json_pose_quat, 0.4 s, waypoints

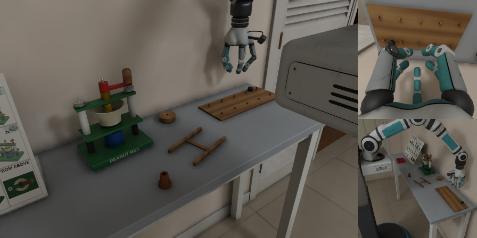R 646 -222 982, 0 0 -100, 76 65 0, 41, tips 0 -29 147, 27 -9 147, 17 23 146, -17 23 146, -27 -9 147. Base. Camera -6 458 1288, 74 -46 -49, -55 -83 -4
{"arm": {"position": [0.646, -0.222, 0.982], "rotation": [0.002, -0.419, -0.908, -0.001], "gripper": 0.041, "thumb": [0.000, -0.029, 0.147], "index": [0.027, -0.009, 0.147], "middle": [0.017, 0.023, 0.146], "ring": [-0.017, 0.023, 0.146], "little": [-0.027, -0.009, 0.147]}, "base": [0.000, 0.000, 0.000]}

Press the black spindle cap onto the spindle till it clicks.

{"arm": {"position": [0.650, -0.315, 0.915], "rotation": [0.001, -0.508, -0.862, 0.000], "gripper": 0.042, "index": [0.028, -0.009, 0.147], "ring": [-0.017, 0.023, 0.147]}}
